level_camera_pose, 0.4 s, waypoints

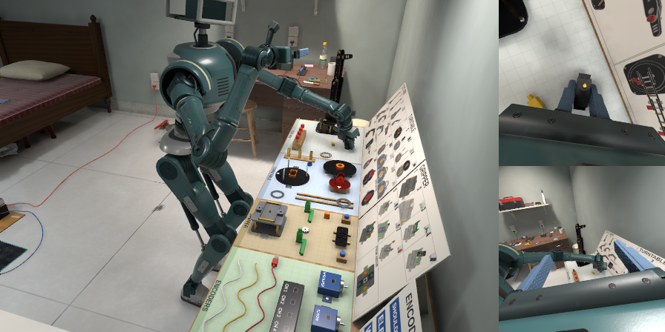R 134 253 1230, 55 7 83, 83 -10 -55, 110. L 487 751 1557, 35 90 28, 62 0 -78, 24. Base. Camera 1547, 1 49 87, 100 -2 0
R534563557555507583583490445110 L622688639535590528562500422024 B500500500

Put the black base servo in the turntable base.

R535563558555507583583491445110 L622691639534590527562500422010
